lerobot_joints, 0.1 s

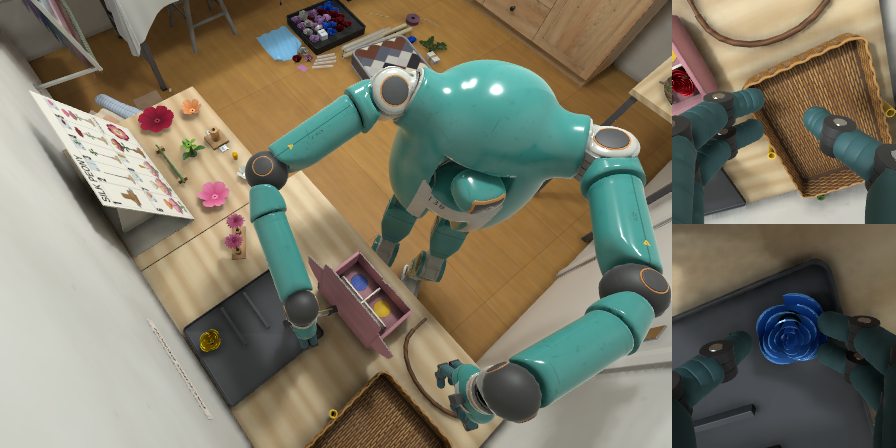R joints 68 55 -68 83 80 -78 3, 508 -261 37, -1 0 -100, 78 62 0, 43, tips 0 -30 146, 12 30 147, -12 30 146. L joints 104 31 -73 55 97 -97 -100, 569 64 278, -1 0 -100, 83 55 -1, 26, tips 0 22 146, 12 -21 147, -12 -21 147. Torso joints 484. Base. Camera 674 -187 1050, -43 -8 -90, -32 94 7
{"right_j1.pos": 68.0, "right_j2.pos": 54.9, "right_j3.pos": -68.4, "right_j4.pos": 82.8, "right_j5.pos": 80.1, "right_j6.pos": -78.3, "right_j7.pos": 3.2, "right_grip.pos": 34, "right_thumb_x.pos": 0.0, "right_thumb_y.pos": -29.8, "right_thumb_z.pos": 145.6, "right_index_x.pos": 11.5, "right_index_y.pos": 29.9, "right_index_z.pos": 146.6, "right_middle_x.pos": -11.5, "right_middle_y.pos": 30.3, "right_middle_z.pos": 146.5, "left_j1.pos": 103.9, "left_j2.pos": 30.9, "left_j3.pos": -73.0, "left_j4.pos": 54.9, "left_j5.pos": 97.2, "left_j6.pos": -97.1, "left_j7.pos": -100.1, "left_grip.pos": 20, "left_thumb_x.pos": 0.0, "left_thumb_y.pos": 21.8, "left_thumb_z.pos": 145.6, "left_index_x.pos": 11.5, "left_index_y.pos": -21.0, "left_index_z.pos": 146.7, "left_middle_x.pos": -11.5, "left_middle_y.pos": -21.1, "left_middle_z.pos": 146.6, "t1.pos": 483.9, "forward.pos": 0.0, "left.pos": 0.0, "turn_left.pos": 0.0}

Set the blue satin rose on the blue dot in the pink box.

{"right_j1.pos": 67.0, "right_j2.pos": 55.8, "right_j3.pos": -68.4, "right_j4.pos": 83.5, "right_j5.pos": 79.8, "right_j6.pos": -77.6, "right_j7.pos": 2.8, "right_grip.pos": 31, "right_thumb_x.pos": 0.0, "right_thumb_y.pos": -28.8, "right_thumb_z.pos": 145.6, "right_index_x.pos": 11.5, "right_index_y.pos": 28.2, "right_index_z.pos": 146.6, "right_middle_x.pos": -11.5, "right_middle_y.pos": 28.6, "right_middle_z.pos": 146.4, "left_j1.pos": 103.9, "left_j2.pos": 30.9, "left_j3.pos": -73.0, "left_j4.pos": 54.9, "left_j5.pos": 97.2, "left_j6.pos": -97.1, "left_j7.pos": -100.1, "left_grip.pos": 21, "left_thumb_x.pos": 0.0, "left_thumb_y.pos": 21.4, "left_thumb_z.pos": 145.6, "left_index_x.pos": 11.5, "left_index_y.pos": -20.3, "left_index_z.pos": 146.6, "left_middle_x.pos": -11.5, "left_middle_y.pos": -20.4, "left_middle_z.pos": 146.6, "t1.pos": 483.9, "forward.pos": 0.0, "left.pos": 0.0, "turn_left.pos": 0.0}
